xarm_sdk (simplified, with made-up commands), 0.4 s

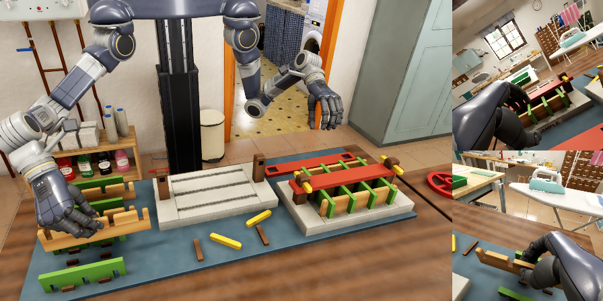R 621 -283 122, 0 50 -87, 100 0 0, 5, tips 15 36 124, 24 56 125, 6 57 125, -10 41 57, -22 41 52. L 432 345 165, 45 -17 -88, -89 0 -45, 55, tips 15 -12 124, 21 -82 125, 4 -82 125, -12 -82 122, -28 -84 109. Base. Camera 1119 -144 596, -80 23 -55, 28 96 1
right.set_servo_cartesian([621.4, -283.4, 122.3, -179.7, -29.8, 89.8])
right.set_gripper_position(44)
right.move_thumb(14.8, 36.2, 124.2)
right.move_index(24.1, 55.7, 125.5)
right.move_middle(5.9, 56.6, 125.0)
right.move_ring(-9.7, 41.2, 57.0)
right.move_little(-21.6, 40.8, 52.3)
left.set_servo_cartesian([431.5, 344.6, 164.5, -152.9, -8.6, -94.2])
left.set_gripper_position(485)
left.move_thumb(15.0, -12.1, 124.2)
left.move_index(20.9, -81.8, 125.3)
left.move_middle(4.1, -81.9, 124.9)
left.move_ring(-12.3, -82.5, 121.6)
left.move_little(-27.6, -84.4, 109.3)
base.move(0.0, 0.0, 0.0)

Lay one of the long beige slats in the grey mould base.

right.set_servo_cartesian([597.6, -183.4, 126.9, -179.6, -29.9, 89.8])
right.set_gripper_position(0)
right.move_thumb(17.1, 53.4, 118.4)
right.move_index(22.0, 46.3, 121.8)
right.move_middle(5.5, 48.8, 121.2)
right.move_ring(-10.6, 42.9, 55.4)
right.move_little(-21.6, 41.7, 50.5)
left.set_servo_cartesian([431.4, 345.0, 164.5, -152.9, -8.5, -94.2])
left.set_gripper_position(488)
left.move_thumb(15.2, -11.8, 124.2)
left.move_middle(4.1, -81.9, 124.8)
left.move_ring(-12.4, -82.8, 121.6)
left.move_little(-27.2, -84.8, 109.2)
